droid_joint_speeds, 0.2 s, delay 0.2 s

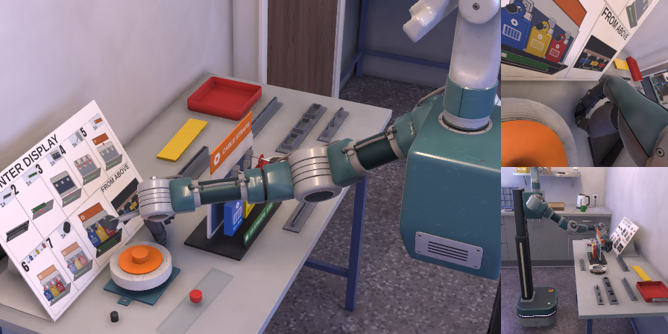R joints 52 -1 -48 44 -6 -88 74, 678 -92 799, -13 -20 -97, 72 -69 5, 7, tips 15 35 124, 24 55 126, 7 59 126, -10 41 63, -21 40 57. Torso joints 723. Base. Camera -71 1083 1893, 34 -76 -55, -91 -41 0

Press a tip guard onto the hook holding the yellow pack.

[-0.01, 0.06, 0.02, 0.20, 0.00, -0.14, -0.05, 1.00, 0.000, 0.000, 0.000, 0.000, 0.000, 0.000, 0.000, 0.000, 0.000, 0.000, 0.000, -0.008, -0.002, 0.000, -0.008, 0.000, 0.000, 0.000, 0.00]
